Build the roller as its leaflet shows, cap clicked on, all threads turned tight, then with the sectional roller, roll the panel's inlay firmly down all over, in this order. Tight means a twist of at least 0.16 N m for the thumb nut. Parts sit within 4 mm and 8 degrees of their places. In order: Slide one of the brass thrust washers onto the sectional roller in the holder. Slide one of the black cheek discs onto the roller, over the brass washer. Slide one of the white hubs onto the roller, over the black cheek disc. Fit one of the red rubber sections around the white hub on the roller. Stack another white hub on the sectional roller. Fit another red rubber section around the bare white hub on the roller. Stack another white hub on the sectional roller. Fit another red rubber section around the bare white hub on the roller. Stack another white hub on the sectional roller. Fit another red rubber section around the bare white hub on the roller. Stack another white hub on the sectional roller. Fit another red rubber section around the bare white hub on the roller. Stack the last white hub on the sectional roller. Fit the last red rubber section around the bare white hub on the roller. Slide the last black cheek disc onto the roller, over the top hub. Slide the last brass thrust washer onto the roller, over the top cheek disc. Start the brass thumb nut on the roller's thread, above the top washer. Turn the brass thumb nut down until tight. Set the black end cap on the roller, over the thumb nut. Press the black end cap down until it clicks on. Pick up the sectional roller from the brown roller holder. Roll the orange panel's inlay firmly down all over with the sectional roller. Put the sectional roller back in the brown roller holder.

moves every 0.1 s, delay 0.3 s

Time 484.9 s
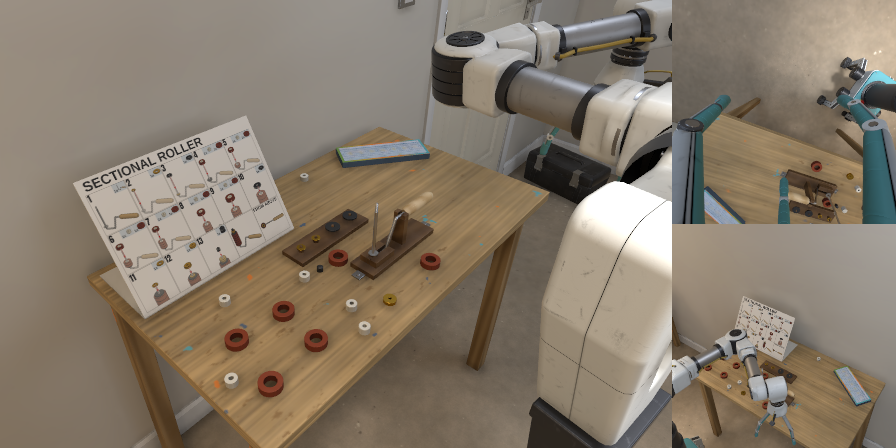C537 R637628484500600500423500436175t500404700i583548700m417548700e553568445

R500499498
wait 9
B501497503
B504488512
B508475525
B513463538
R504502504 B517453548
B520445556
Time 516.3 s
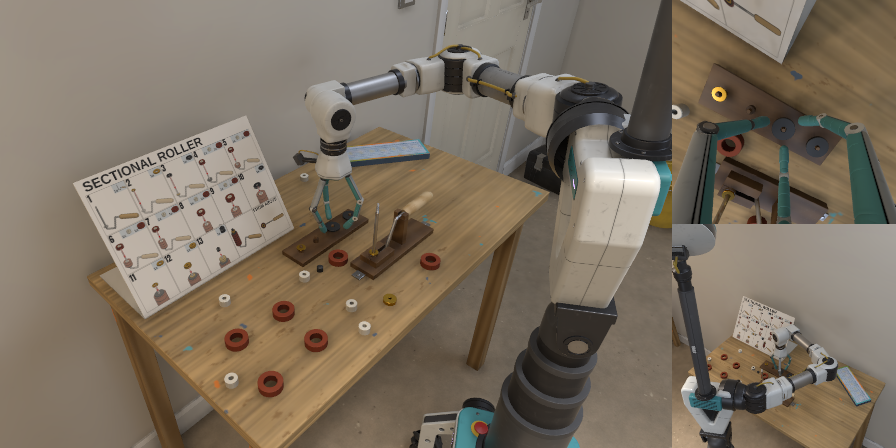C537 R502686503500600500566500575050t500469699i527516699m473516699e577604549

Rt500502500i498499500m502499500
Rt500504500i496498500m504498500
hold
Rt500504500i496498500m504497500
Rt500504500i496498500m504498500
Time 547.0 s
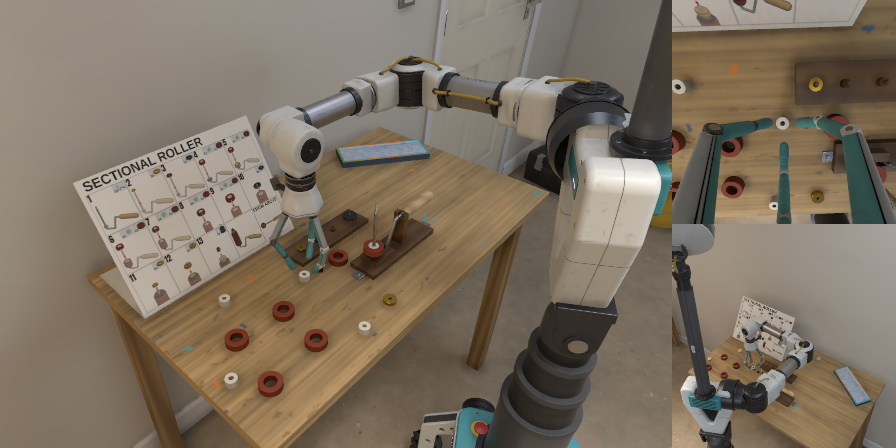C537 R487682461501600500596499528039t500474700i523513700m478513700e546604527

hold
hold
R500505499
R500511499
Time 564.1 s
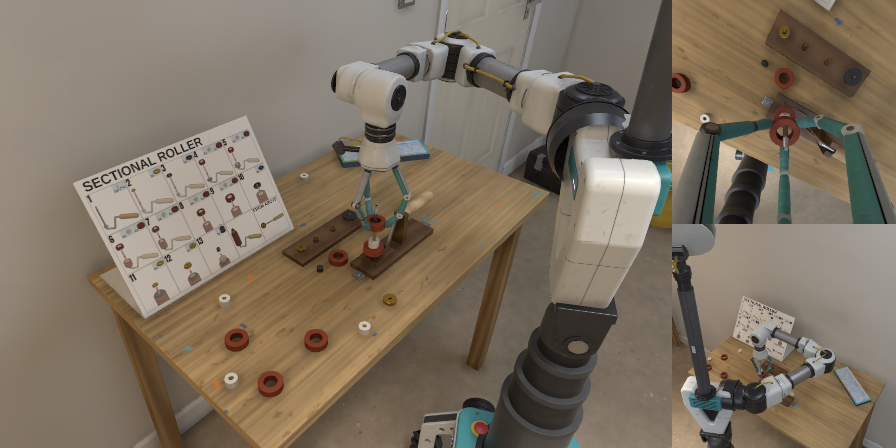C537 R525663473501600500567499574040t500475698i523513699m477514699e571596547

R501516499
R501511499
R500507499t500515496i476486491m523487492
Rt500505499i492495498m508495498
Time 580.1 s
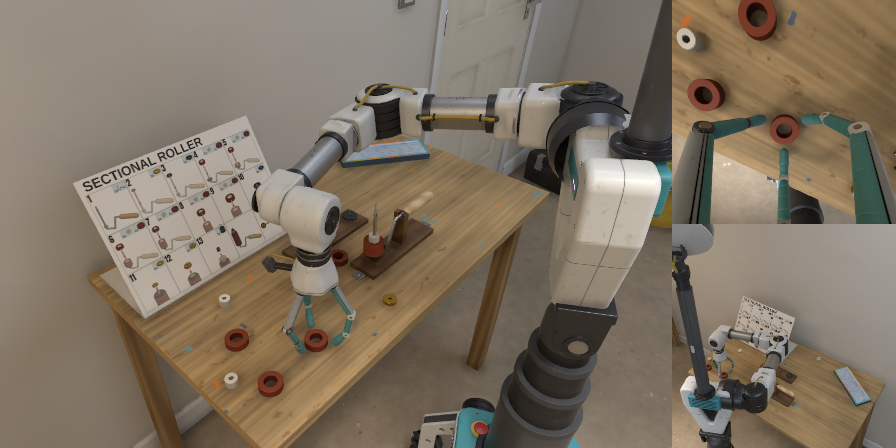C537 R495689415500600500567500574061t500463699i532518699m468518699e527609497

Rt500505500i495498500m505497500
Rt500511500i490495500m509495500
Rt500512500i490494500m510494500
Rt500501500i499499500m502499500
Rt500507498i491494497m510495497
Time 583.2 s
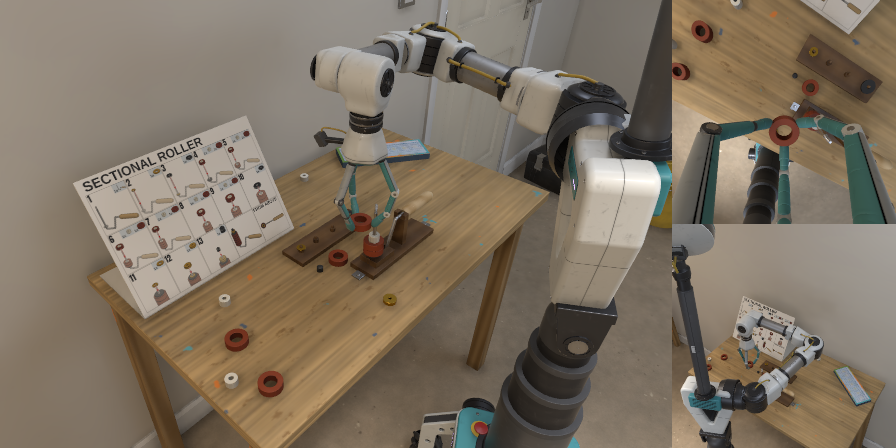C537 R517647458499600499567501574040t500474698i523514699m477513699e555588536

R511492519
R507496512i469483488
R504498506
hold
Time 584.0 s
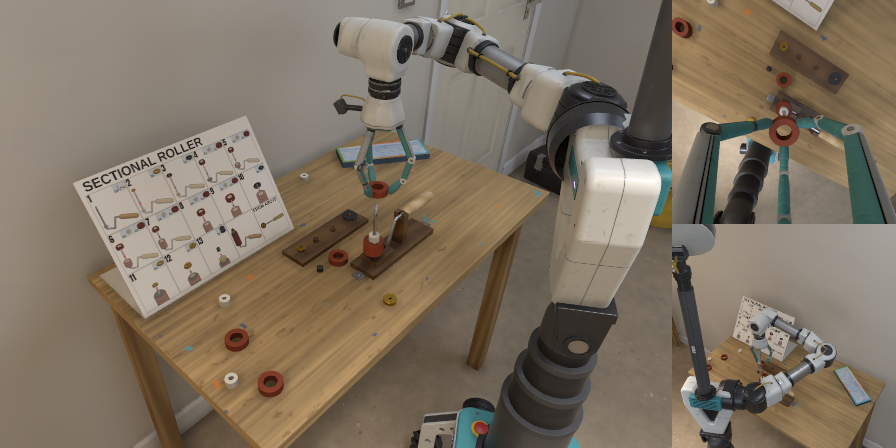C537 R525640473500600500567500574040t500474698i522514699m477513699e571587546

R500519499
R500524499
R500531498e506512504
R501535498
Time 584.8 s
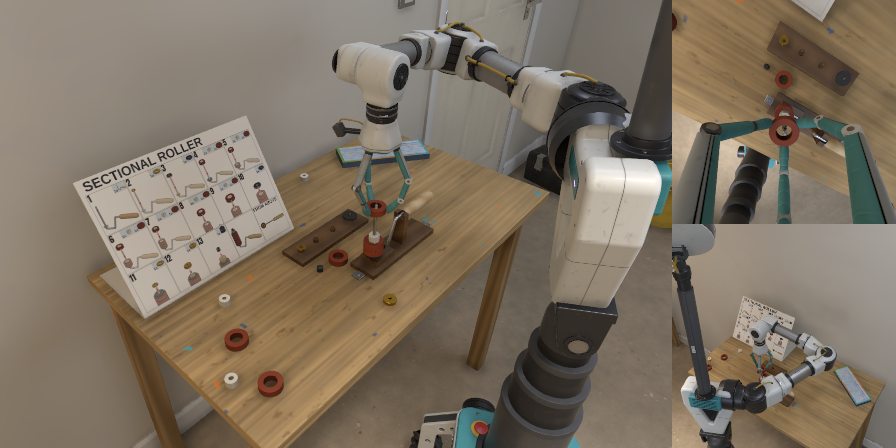C537 R525654473500600500567500574040t500474698i522514699m477513699e572591547

R501524499
R501519499
R500513498
R500508498500500500500t500516496i477486492m523487492
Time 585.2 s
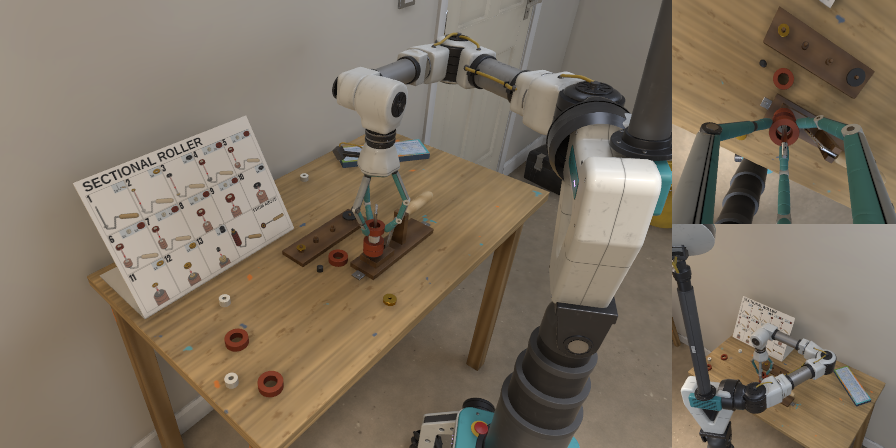C537 R525666473500600500567500574040t500474698i522514699m477513699e572597548

Rt500506499i492495498m508496498
Rt500499500i501500500m499500500
Rt500499500i501501500m499500500
Rt500498500i501501500m499501500
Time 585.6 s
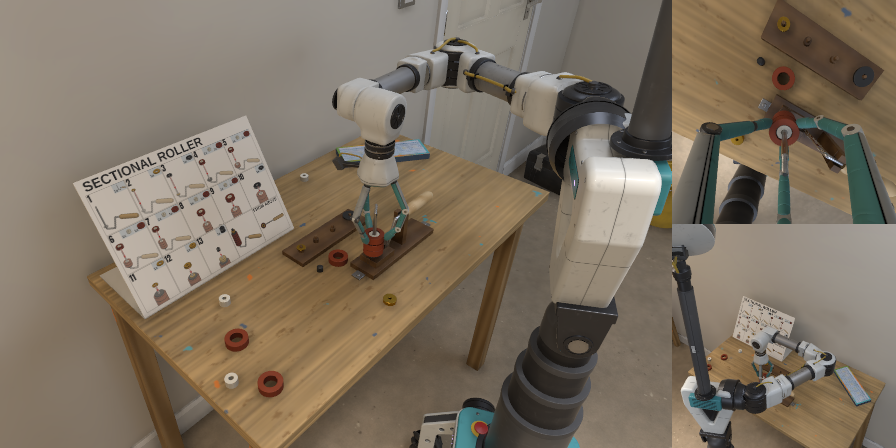C537 R525671473500600500567500574040t500474698i523514699m477513699e573600548

Rt500498500i501501500m499501500
Rt500495500i504502500m496502500
Ri504502500m496502500
Ri504501500
hold
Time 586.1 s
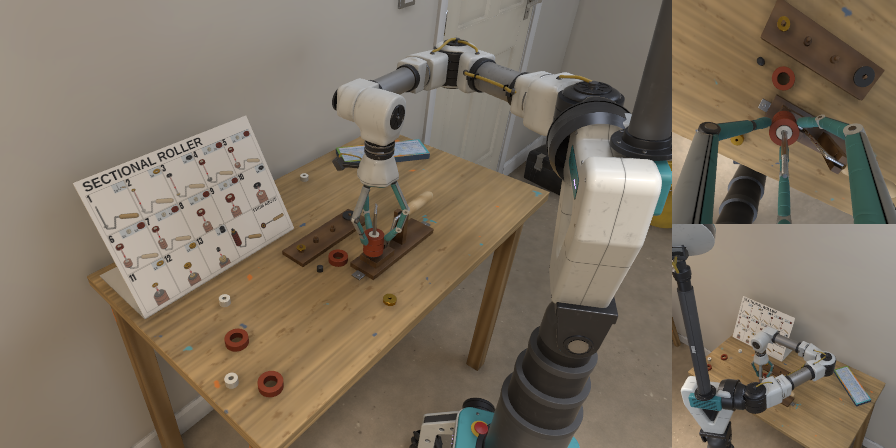C537 R525671473500600500567500574045t500471699i525515699m475515699e573600548

Rt500499501
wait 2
R501489499
R501477499
R501462499
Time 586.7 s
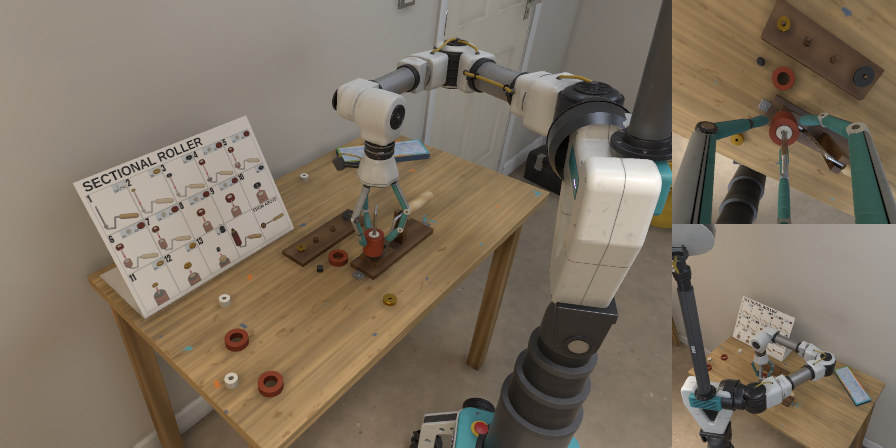C537 R525671473500600500567500574055t500466699i529517699m471517699e573600548

R500452498t500503500i498499501m502499501e500477500
R497443497t500505500i496498501m503498501
R491441495t500505500i496498500m504498500
R476459488t500505500i495497500m505497500
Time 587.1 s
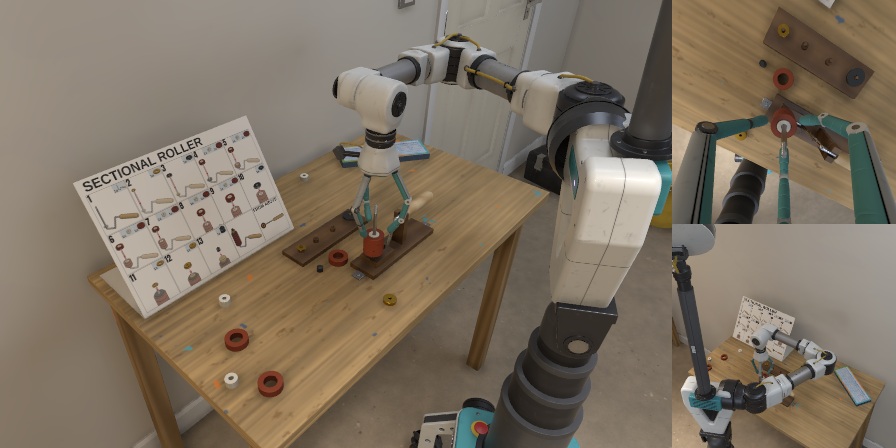C537 R525663474500600500567500574055t500466700i529517699m471517699e573598548

R460483482t500505499i494496499m506496499
R448507477t500512497i485491496m515491496
R443520476t500502499i497498499m503498499
R444526476t500497501i503502501m497502501
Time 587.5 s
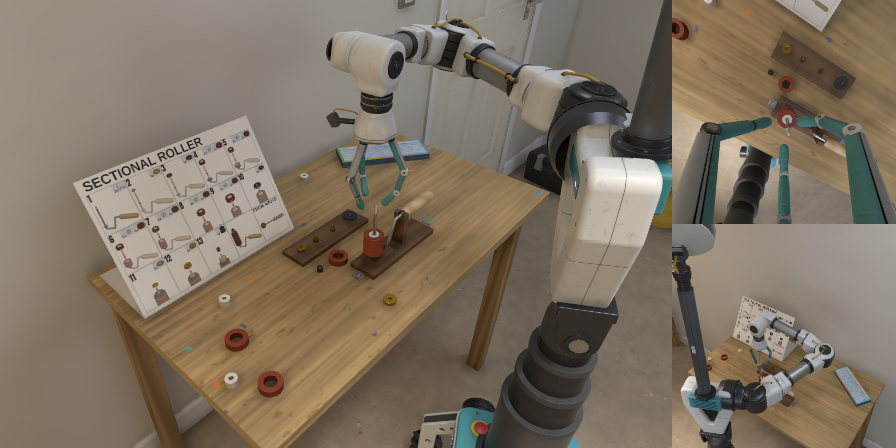C537 R520646471500600500567500574043t500472700i524514700m476514699e569589545

R444527476
R444527476
R444527476
R445527476
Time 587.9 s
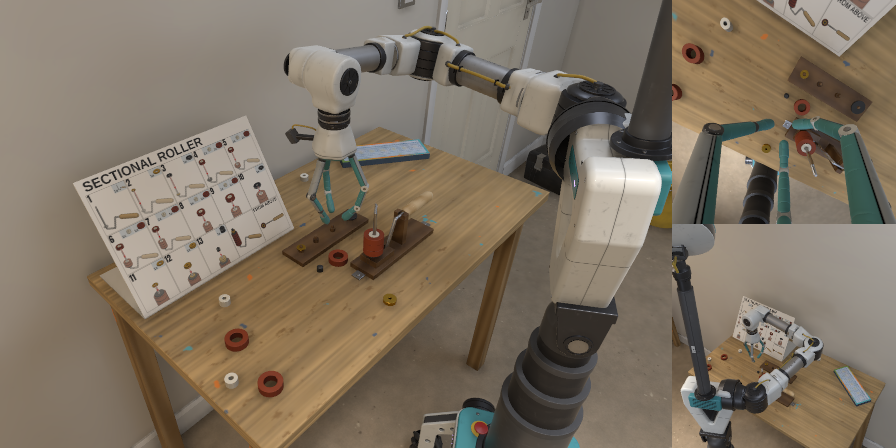C537 R503651465501600500567499574031t500476698i518510698m482511698e554591535

R445528477
R445527477
R444527477
R444527476
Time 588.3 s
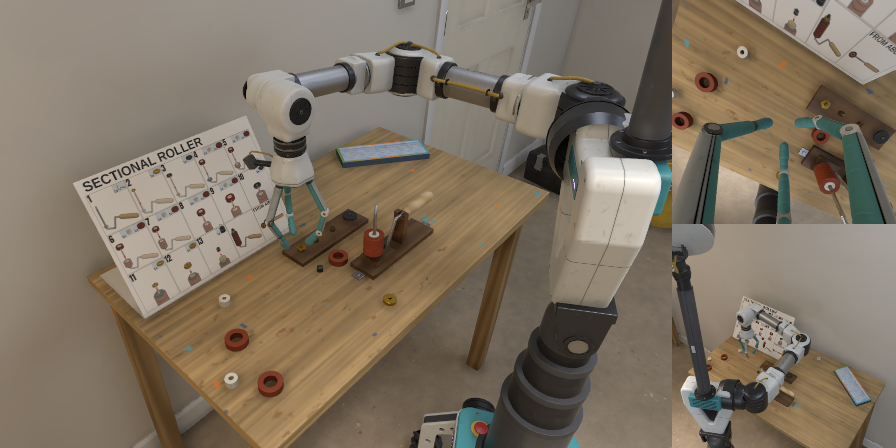C537 R483661456501600500567499574039t500474699i522513700m478513699e541595523

R445527477
R452525479
R461522483
R472518487
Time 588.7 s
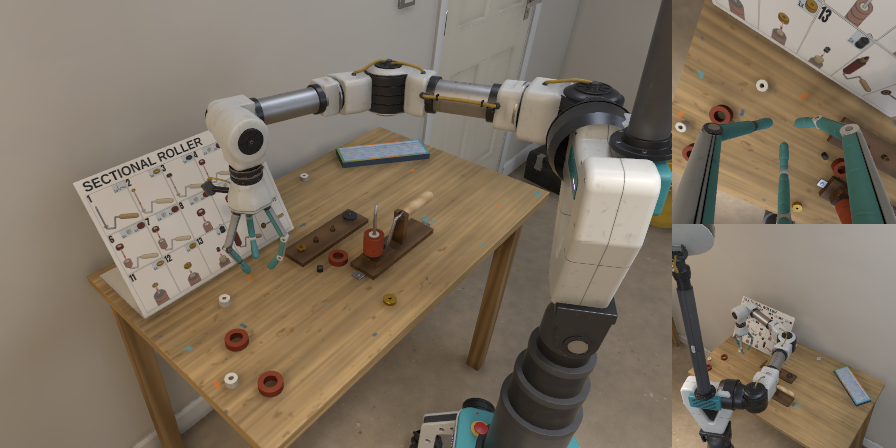C537 R461672448501600500567499574039t500474699i522513700m478513699e531599506

R481514492
R490510495
R495506497
R499503498
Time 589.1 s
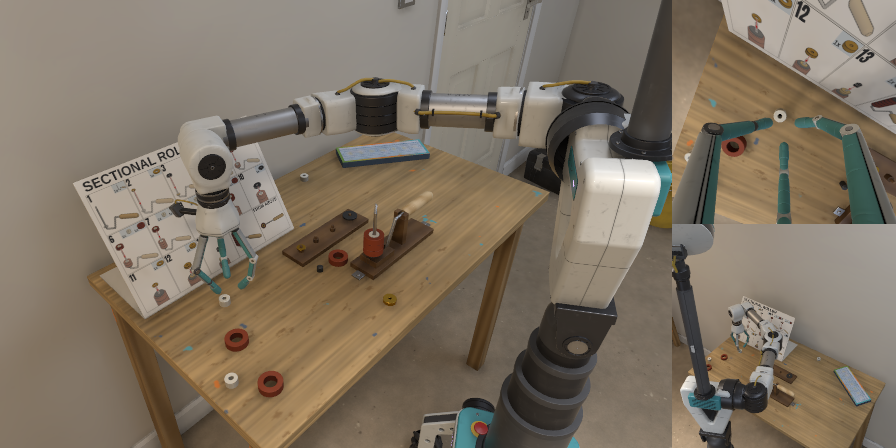C537 R449679442501600500567499574039t500474699i522513700m478513699e524603490

hold
R501500499
hold
hold
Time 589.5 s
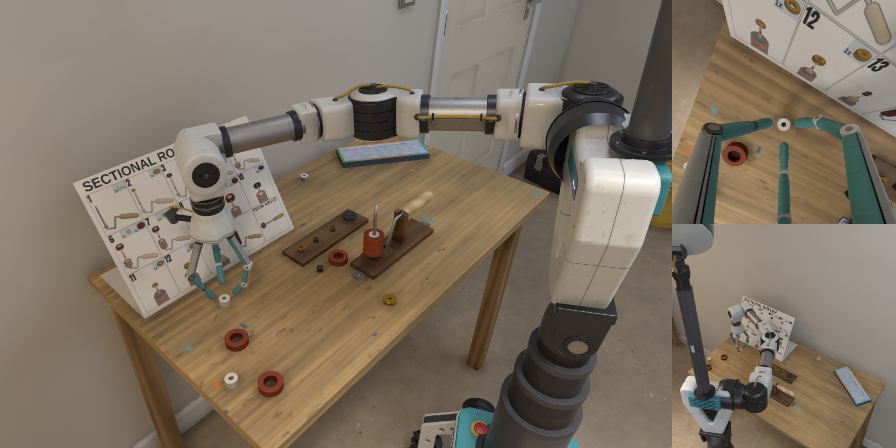C537 R446683441500600500567500574039t500474699i522513700m478513699e523604486

R500505499
R500511499
R500516498
R500516499
R501513499
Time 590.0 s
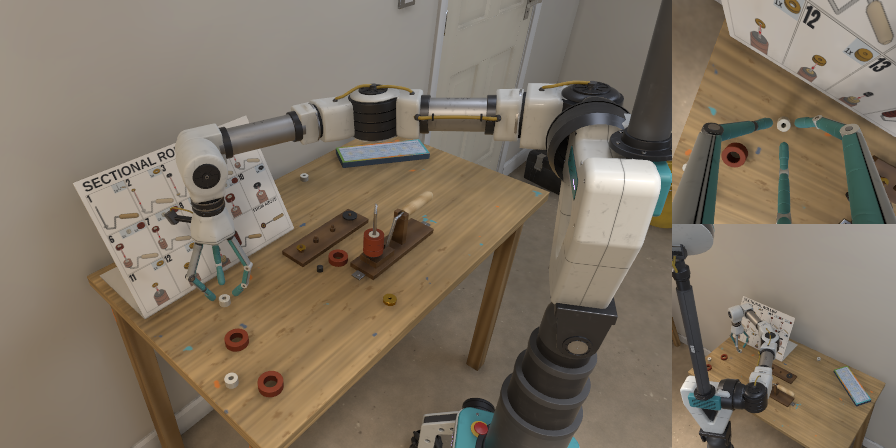C537 R445684441500600500567500574039t500474699i522513700m478513699e523605486

R501509499
R501504499
hold
hold
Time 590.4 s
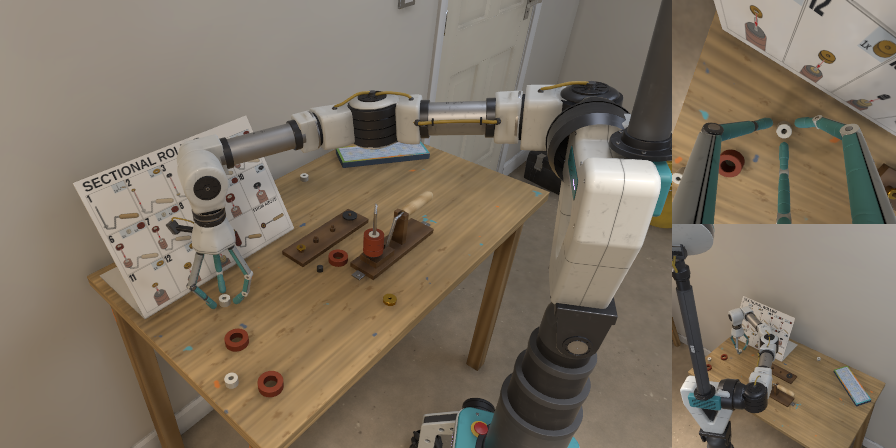C537 R445689441500600500567500574039t500474699i522513700m478513699e523608485

Rt500505500i495497500m505497500
Rt500511500i490494500m509494500
Rt500512500i489494500m510494500
Rt500501500i498499500m502499500
Rt500507497i490494496m510495496
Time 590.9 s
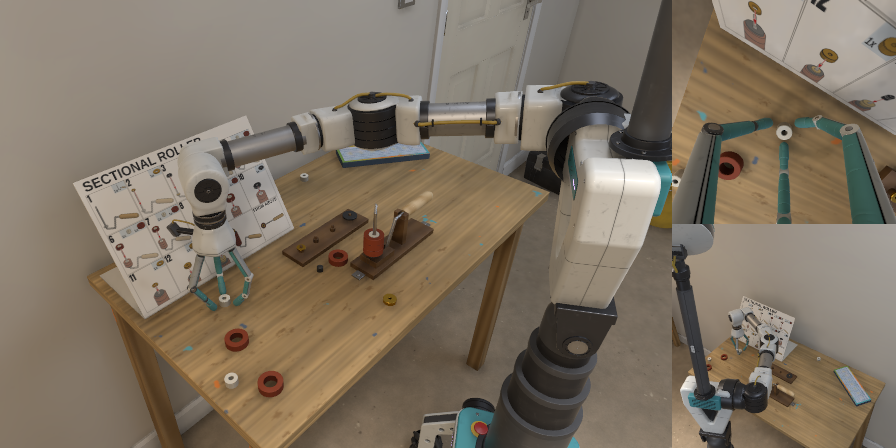C537 R445690441500600500567500574039t500474699i522513700m478513699e523608485

Rt500516493i479488490m521488490
Rt500525490i470483485m531483485
Rt500523491m529483486
hold
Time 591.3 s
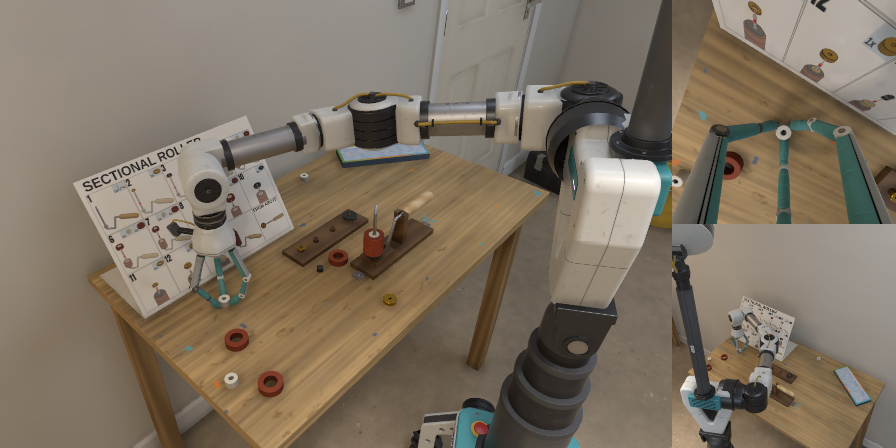C537 R445690441500600500567500574021t500482699i514508700m485508699e523608485

Rt500521493i471482486
hold
hold
R501492499
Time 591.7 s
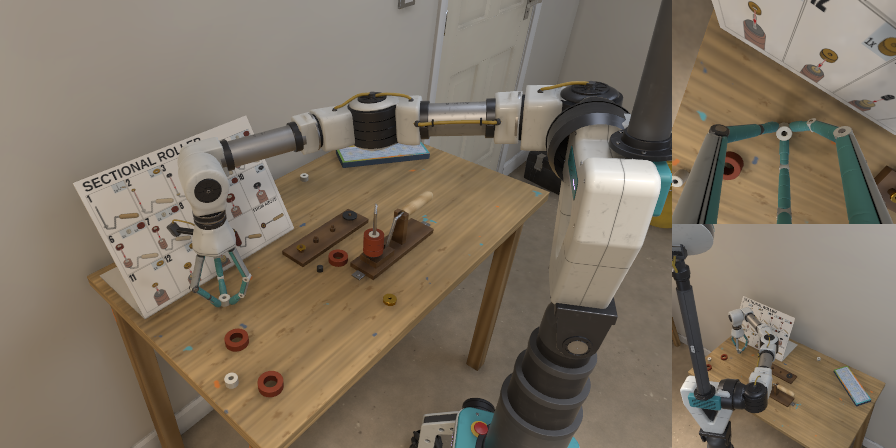C537 R445690441500600500567500574018t500485698i513508699m487508698e523608485

R502484500
R506473501
R512465503
R526460508
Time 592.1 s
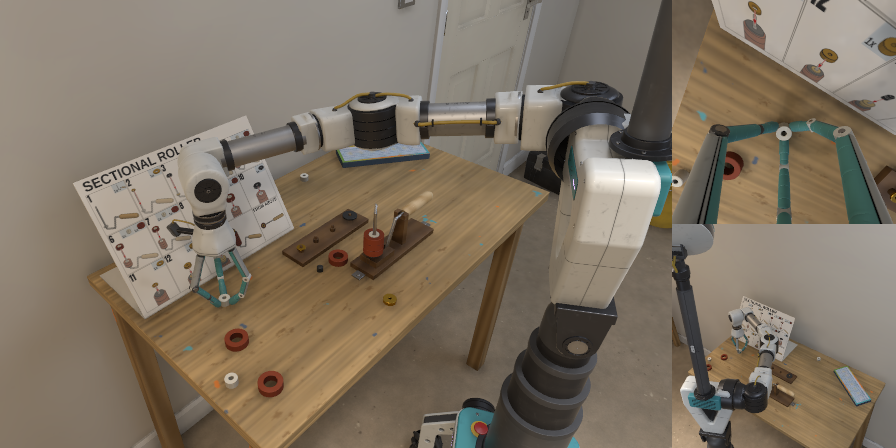C537 R445690441500600500567500574018t500485698i513508699m487508698e523608485

R538458514
R550460519
R554463521
R557466521
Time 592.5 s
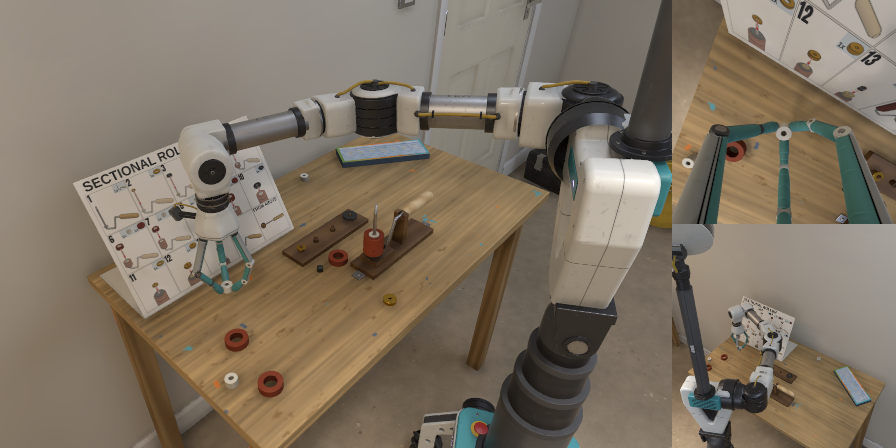C537 R449680443500600500567500574018t500485698i513508699m487508698e524603491

R557467521e528484546
R557467520
R557467521
R557467520
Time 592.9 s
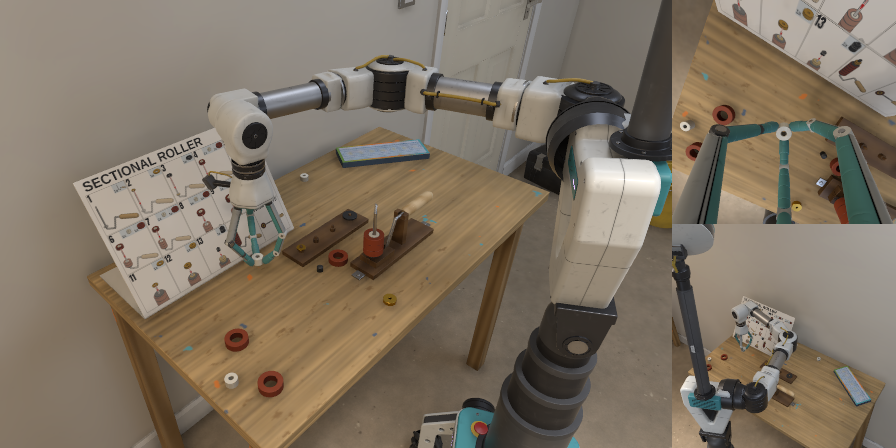C537 R466667450499600500567501574018t500485698i513508699m487508698e533597510

R556467521
R556467521
R556467521
R557467521
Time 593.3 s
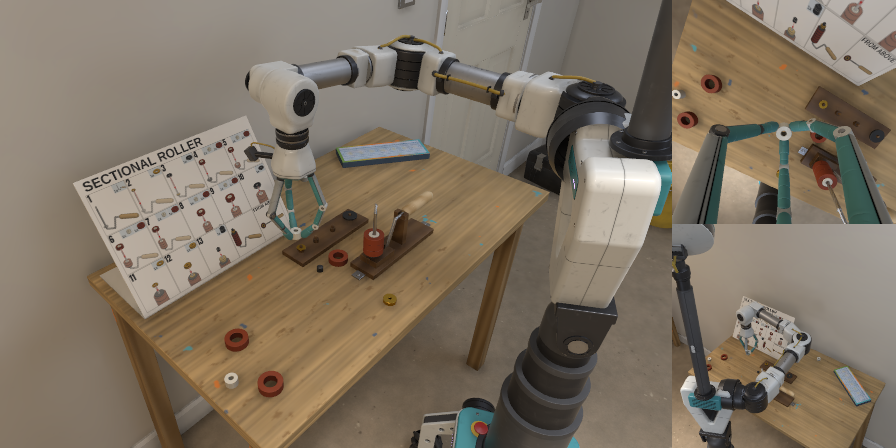C537 R483657457499600500567501574018t500485698i513508699m487508698e544592525

R556468520
R551473518
R544479515
R533487511
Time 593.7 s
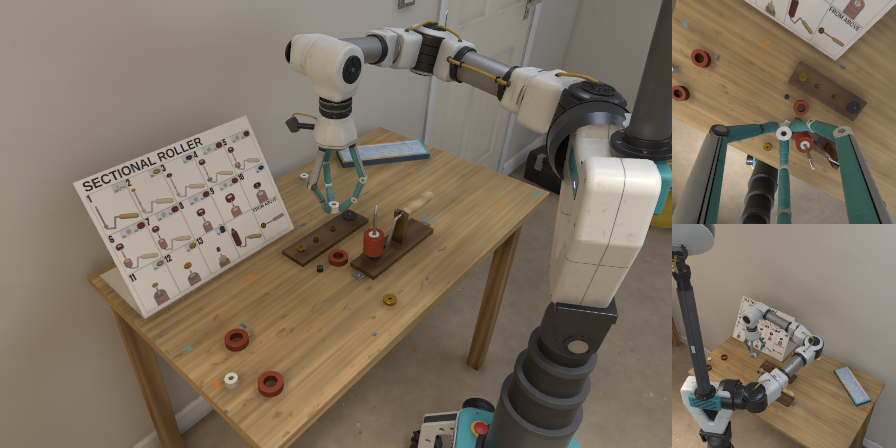C537 R505644466499600500567501574018t500485698i513508699m487508698e556588537

R524492508
R515496505
R510498502
hold
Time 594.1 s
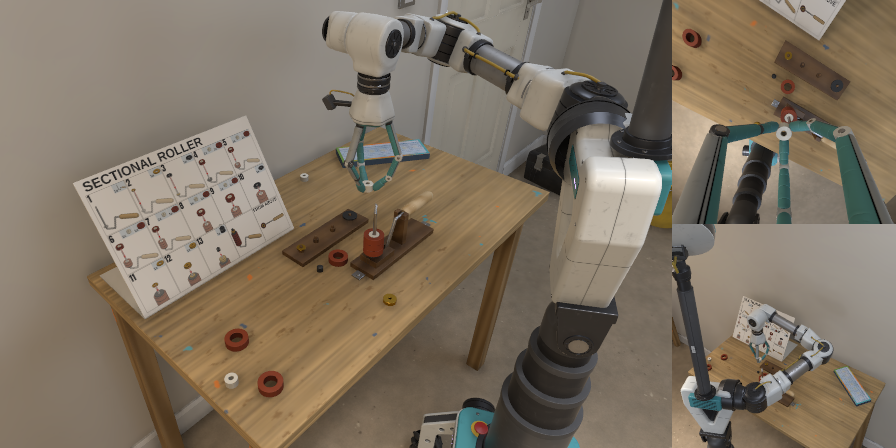C537 R521637472499600500567501574018t500485698i513508699m487508698e567585544

R503499499
hold
R501499499
hold
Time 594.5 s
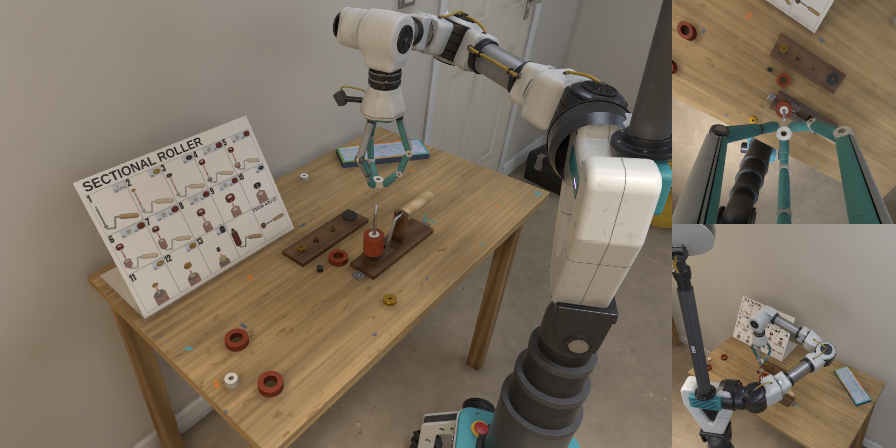C537 R525636473500600500567500574018t500485698i513508699m487508698e570585546

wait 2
R500506499
R499513499501500500500e504504503
R499521499
R500523498
R501521498
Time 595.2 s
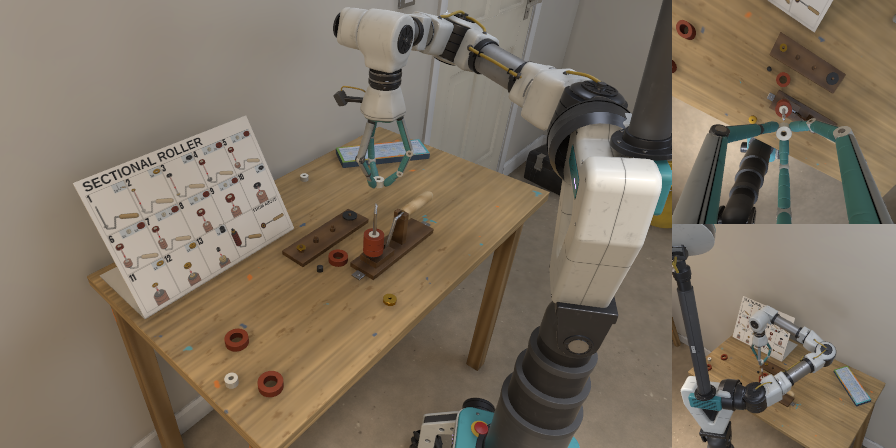C537 R525636474500600500567500574018t500485698i513508699m487508698e571585546

R501516499
R500511499
R500509499
R501509498
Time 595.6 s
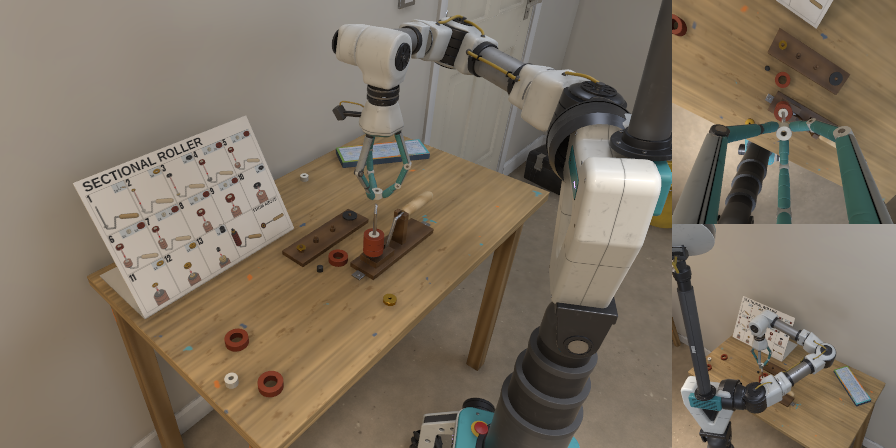C537 R525644474500600501567499574018t500485698i513508699m487508698e571588546

R501510498
R501512498
R501514499
R501518499
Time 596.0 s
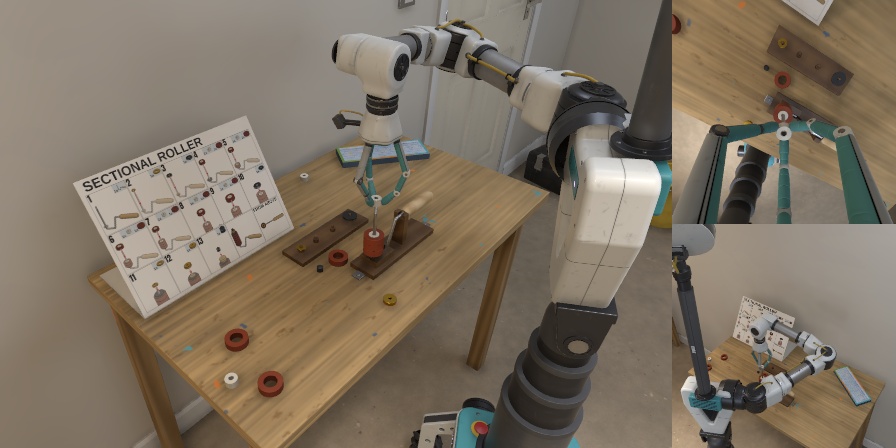C537 R525648474500600501567499574018t500485698i513508699m487508698e571590547

R501521499
R500525498
R500528498
R500527498
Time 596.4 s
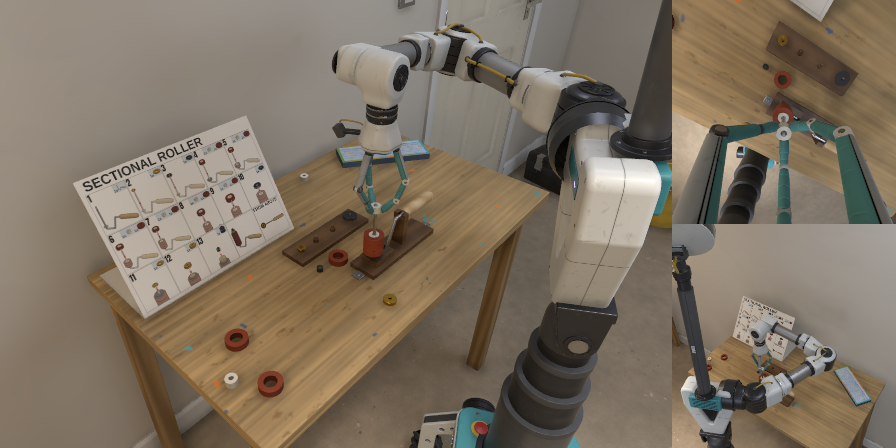C537 R525653474500600501567499574018t500485698i513508699m487508698e571592547

R501523499
R500515499
R501508498t500515495i477487490m523487490
Rt500505498i492495497m508495497
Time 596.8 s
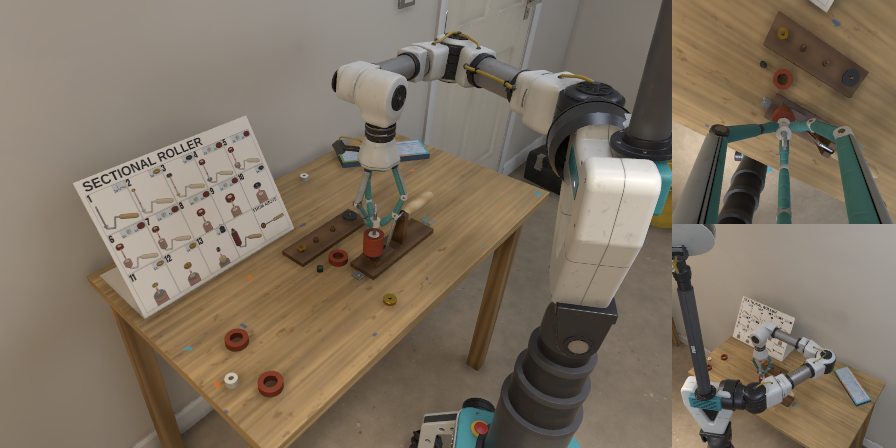C537 R525662474500600501567499574018t500485698i513508699m487508698e572597547

Rt500499500i501500500m499500500
Rt500499500i501501500m499501500
R500499499t500499500i501501500m499501500
Rt500498500i501501500m498501500
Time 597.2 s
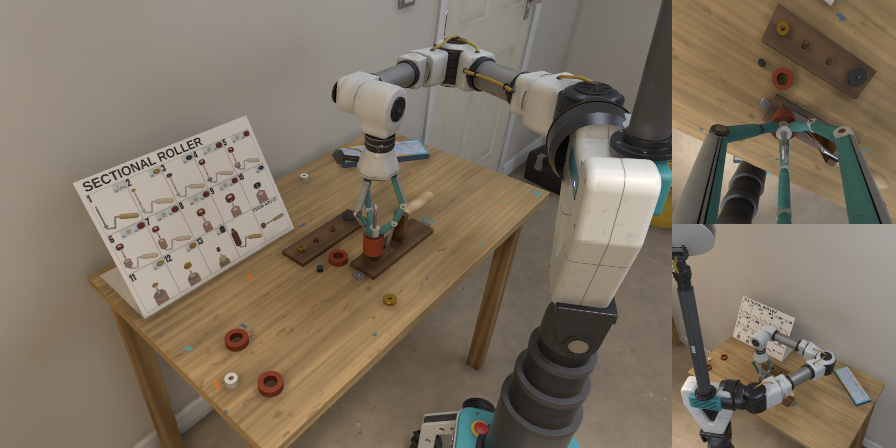C537 R525667474500600501567499574018t500485698i513508699m486508698e572599547

Rt500495500i505502500m496502500
Rt500494501i505502500m495502500
Ri505502500
hold
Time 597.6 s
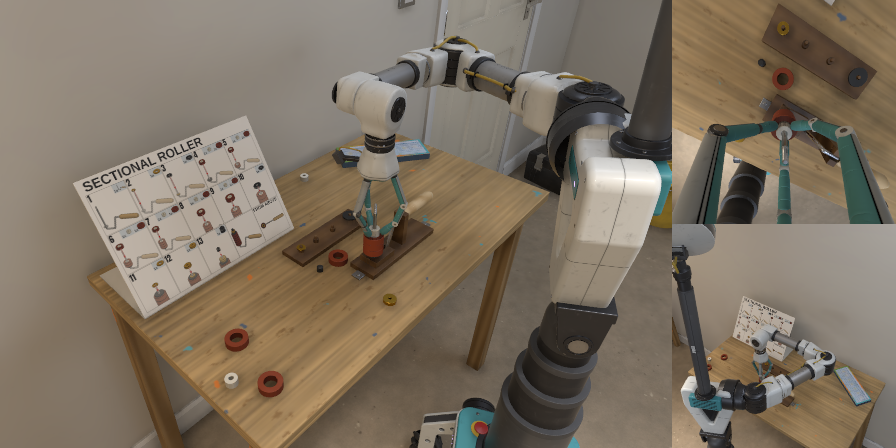C537 R525667474500600501567499574023t500482698i515510699m484510699e572599547

hold
hold
R501489499t500499500e503493502
R501477499t500496500i503502500m497502500e503488502
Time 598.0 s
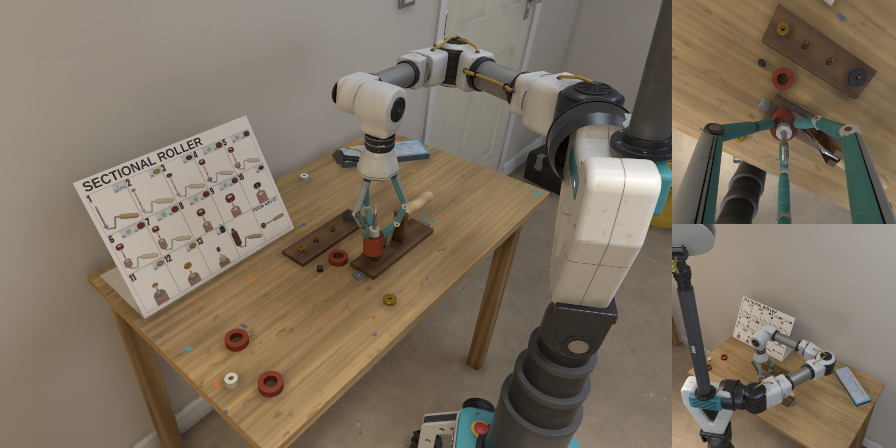C537 R525667474500600501567499574035t500477699i521512699m479512699e572599547

R501464498500503500500t500490500i508504500m492505500e502484502
R500456498500508500500t500487500i511506500m489506500e501482501
R496450499500514500500e498478498
R489450501500519500500
R476465503500521500500
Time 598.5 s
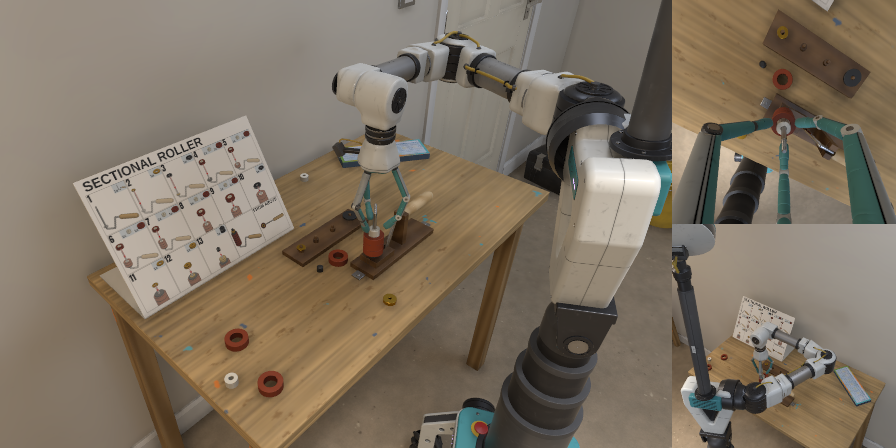C537 R525661474500600500567500574042t500472699i524514699m476514699e572596547

R463486506500522500500
R457510507500522500500
R460528507500523500500
R472542504500523500500
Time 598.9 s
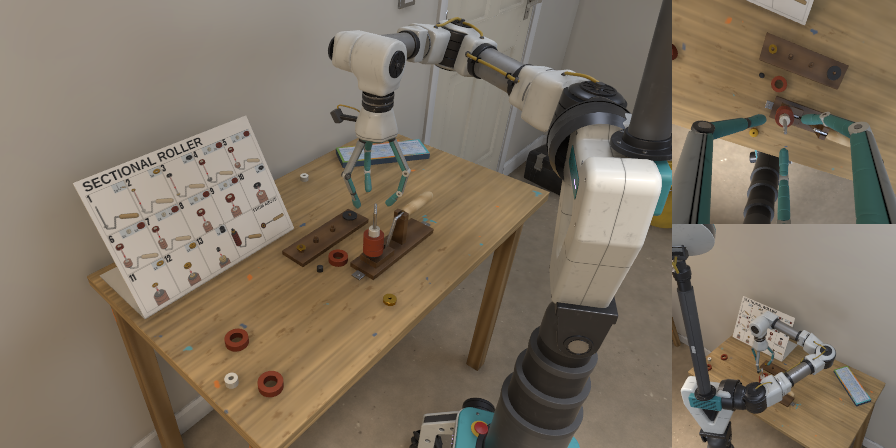C537 R521645474500600500581500559061t500462699i532519699m468518699e570588546

R482550502500522501500
R492554500500522501500
R497554500500521501500e504522502
R500549499501518501500
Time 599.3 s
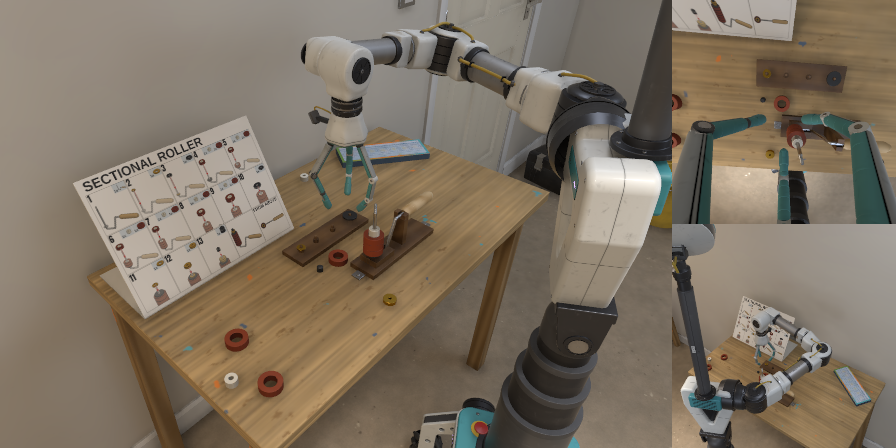C537 R508652477501600500594499535062t500462699i532519699m468518699e564592543

R501543499501513501500
R501533498
R501524499500503500500
R501515499
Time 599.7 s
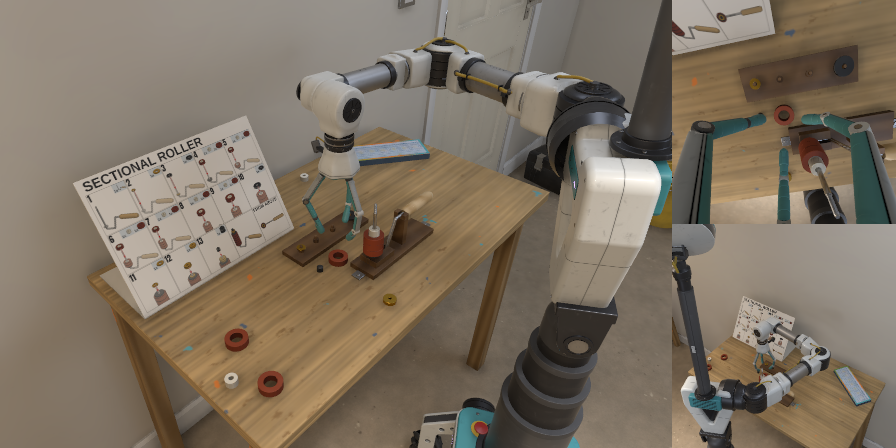C537 R505669477501600500599499513062t500462699i532519699m468518699e564599543

R501508499
R501503499
R501501499
hold
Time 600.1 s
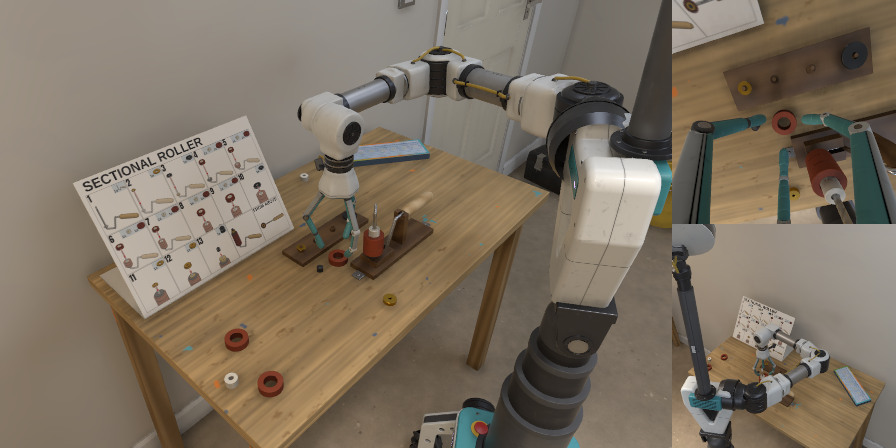C537 R505681477500600500600500504062t500462699i532519699m468518699e564604543

hold
hold
R500505499
R500511500500500501500
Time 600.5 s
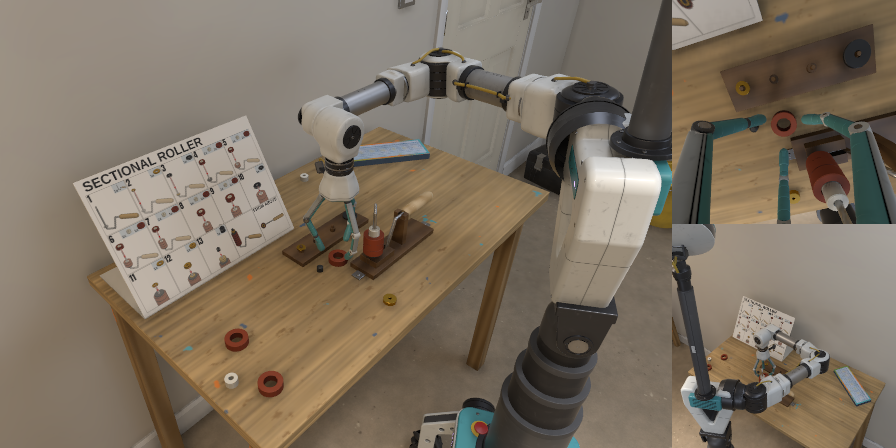C537 R505683477500600500600500504062t500462699i532519699m468518699e564604543

R500516500
R500516499
R501513499
R501509498
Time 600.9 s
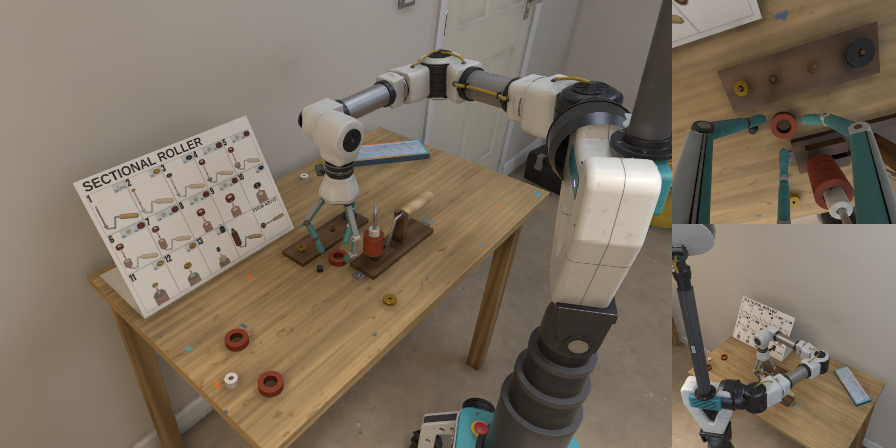C537 R505685477500600500600500504062t500462699i532519699m468518699e565605542

R501504499
hold
hold
Rt500502500i498499500m502499500
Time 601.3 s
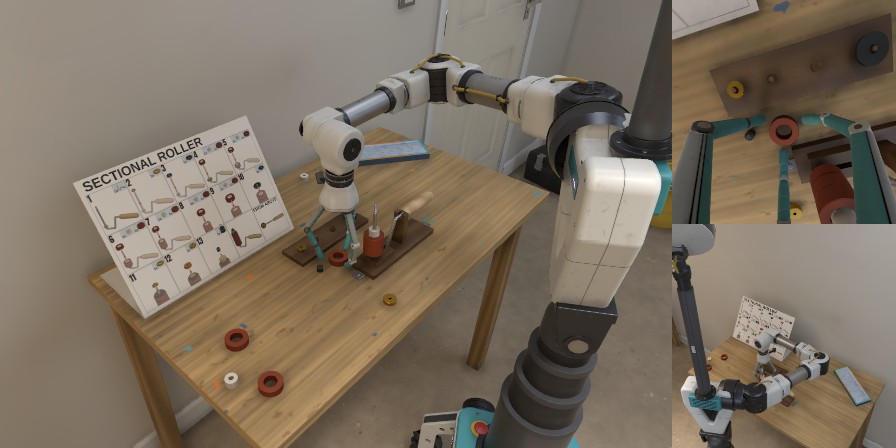C537 R505690477500600500600500504062t500462699i532519699m468518699e565607542

Rt500508500i493496500m507496500
Rt500511500i490494500m510495500
Rt500511500i490494500m510495500
Rt500502500i497498500m503498500
Rt500509497i487493496m512492496
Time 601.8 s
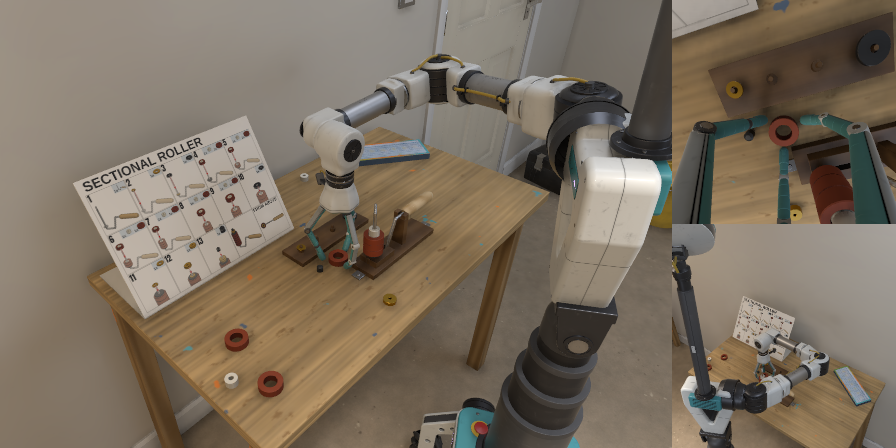C537 R505690477499600500600501504057t500465699i530517699m470517699e565608542

Rt500519494i476486491m524486491
Rt500524492i470483488m530483488
hold
hold
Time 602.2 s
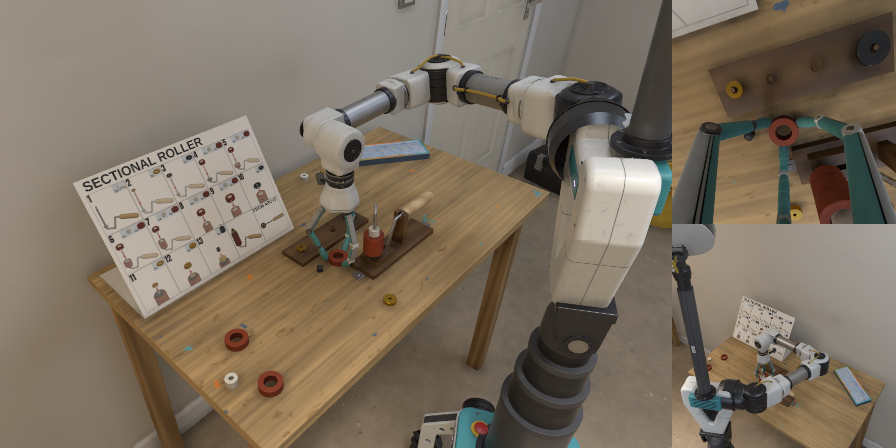C537 R505690477500600500600500504041t500473699i523513699m476513699e565608542

R500492499t500521494i471482488m529482488
R500485499
R500474499500498500500
R501467499500494500500
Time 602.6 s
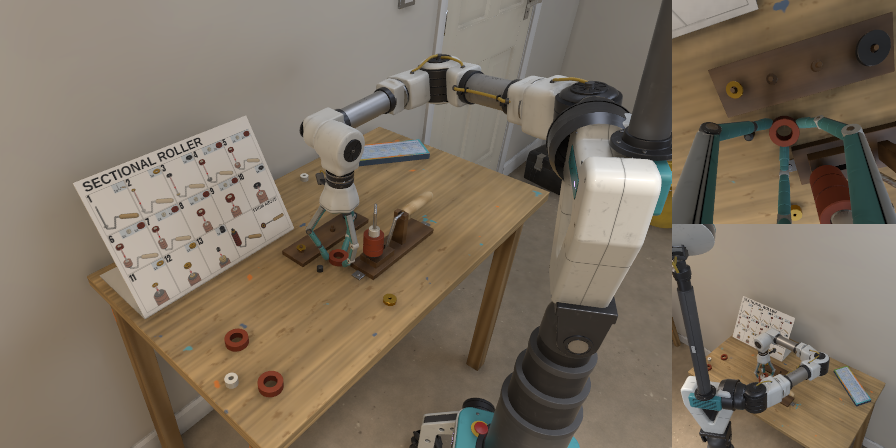C537 R505690477500600500600500504040t500474698i523514699m477514699e565608542

R501460499500488500500
R501457498500483500500
R502454498500479500500e501478502
R505454498500477500500
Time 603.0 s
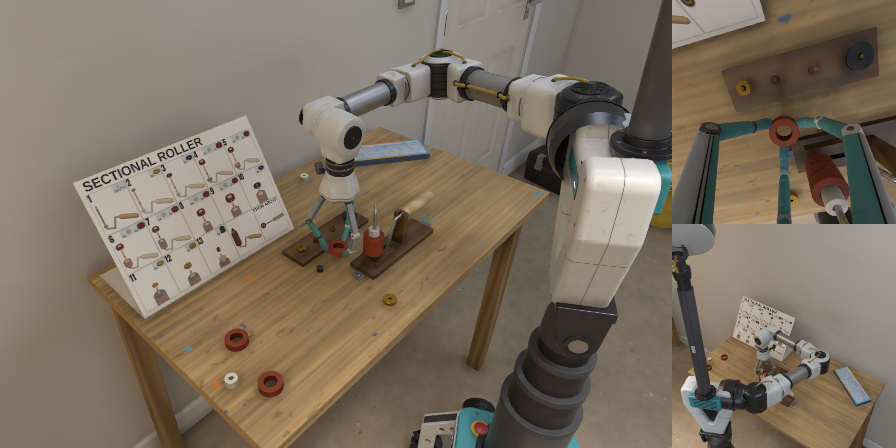C537 R505682477500600500600501508040t500474698i523514699m477514699e565605543

R509454497500477499500
R512455496501477499500
R514455496501478499500
R516456496500478500500
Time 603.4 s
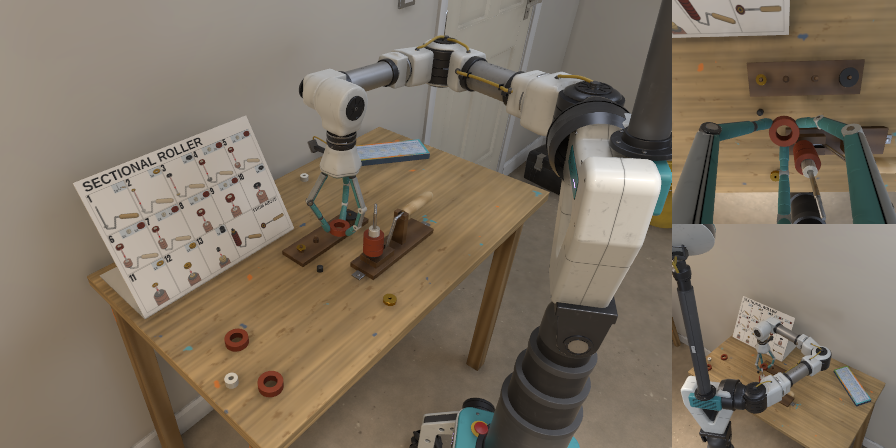C537 R506666477499600499595501533040t500474698i523514699m477514699e565598543

R521459495500478500500
R524462494500478500500
R527469494500481499500
R527477494500485499500
